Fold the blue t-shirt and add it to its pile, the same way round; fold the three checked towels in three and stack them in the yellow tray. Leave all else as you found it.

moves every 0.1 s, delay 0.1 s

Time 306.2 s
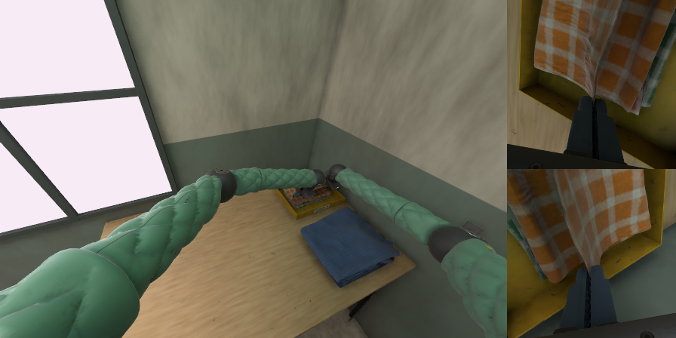C536 R612690465509585552465454582002e636616315 L560690443474589539535546418002e469600360 E508535

R505509485499500499500 L505510484
R504508486 L504509486
R504507487e497503501 L503507488e516507493
R502505489 L502505490
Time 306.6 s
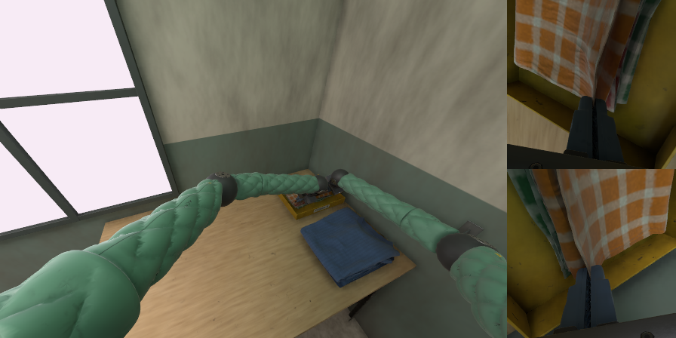C536 R614695460510585551465455582002e640619311 L562695437474589538535546418002e470603358 E508535

R500501494 L501501494
L500500496
R500499498
hold
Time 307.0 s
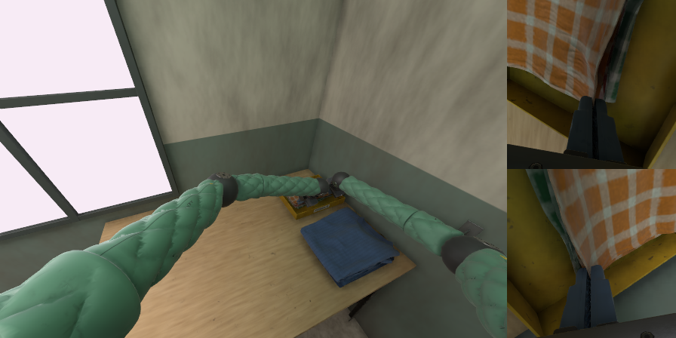C536 R615696458510585551465455582002e642619309 L563696435474589538535546418002e470604358 E508535

hold
R499496498500500500512 L499497498500500500512
R500495497500500500526 L499496497500500500526
R500494497 L499495497
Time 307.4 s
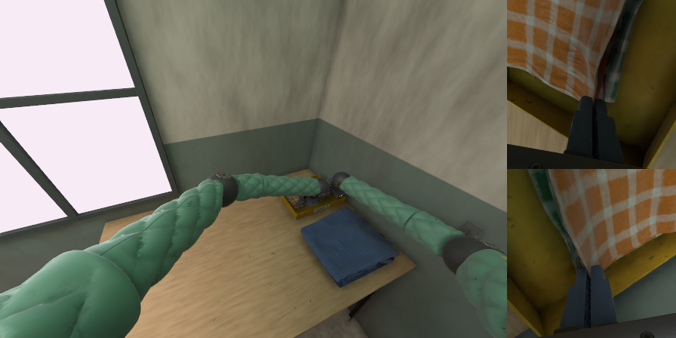C536 R615696457510585551465455582002e642619309 L563696435474589538535546418010e470604358 E508535

R500493497 L500494497500500500508
R499492497 L500492496
R500490495501500500505 L500489495500500500505
R500479491 L500478491501500500500
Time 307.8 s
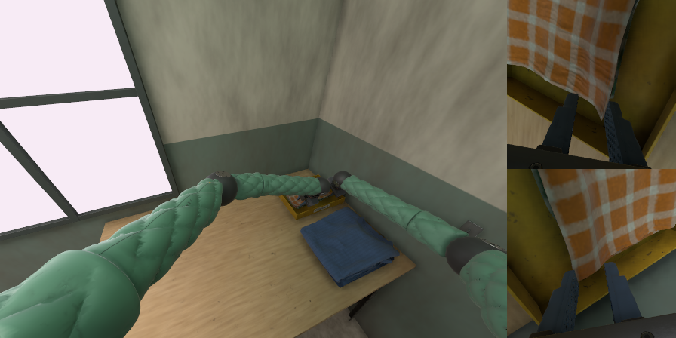C536 R615694456510585551465455582033e643618308 L563694434474589538535546418033e470603359 E508535

R499465486502500501500 L499465486
R495455483 L495456483502500501500e492482507
R490452481502500502504 L490452482503499501504e489478509
R484450483503499502500 L486450482504500501500e484479509
